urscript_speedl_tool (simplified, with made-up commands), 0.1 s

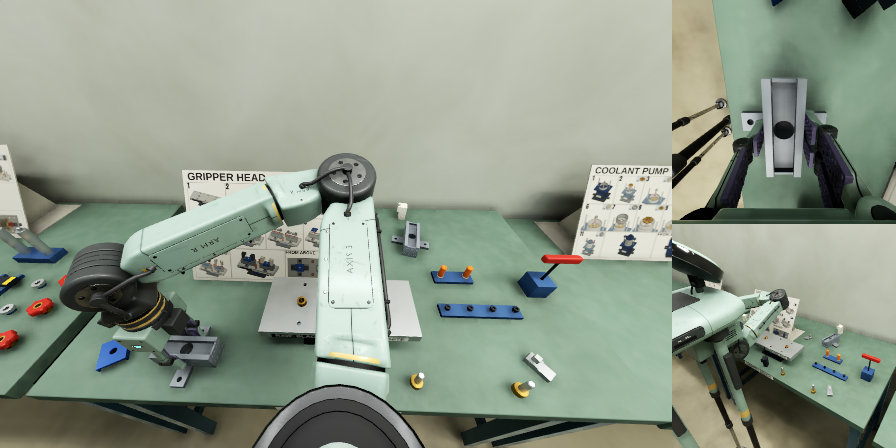R -311 496 182, 0 100 0, 3 0 100, 44. Base. Head 1 41. Camera 536, 0 65 76, 100 0 0

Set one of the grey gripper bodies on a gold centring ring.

speedl(in_tool([-0.002, 0.000, -0.054, 0.00, 0.00, 0.00]), a=5)
rq_move(183)
set_base([0.000, 0.000, 0.00])
set_head([0.00, 0.00])
